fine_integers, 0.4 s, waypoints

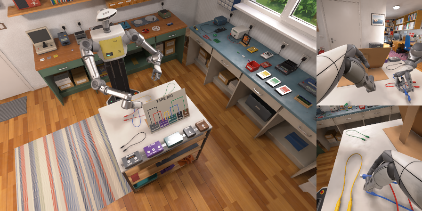R 621 49 59, -63 7 -77, 35 92 -20, 0, tips 18 42 121, 19 61 123, 7 49 68, -11 46 60. L 563 253 248, 39 -59 -71, -92 -16 -37, 14, tips 16 -29 122, 18 -72 124, 7 -47 80, -11 -44 71. Base. Camera 1685 -165 1408, -56 23 -79, 40 92 -2
62144,4941,5903,-5257,-23998,991,0,1827,4168,12139,1902,6065,12344,731,4910,6760,-1116,4622,5995,56276,25345,24773,19726,-19216,11162,1443,1614,-2907,12223,1774,-7239,12360,673,-4701,8017,-1068,-4376,7141,0,0,0

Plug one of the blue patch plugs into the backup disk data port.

54512,5479,11030,-5014,-24389,515,0,1932,6009,11362,2302,4171,11250,732,4921,6767,-1112,4539,6053,56216,25287,24817,19744,-19239,11151,1415,1583,-2919,12223,1754,-7161,12375,709,-4754,8095,-1070,-4376,7133,0,-1,2
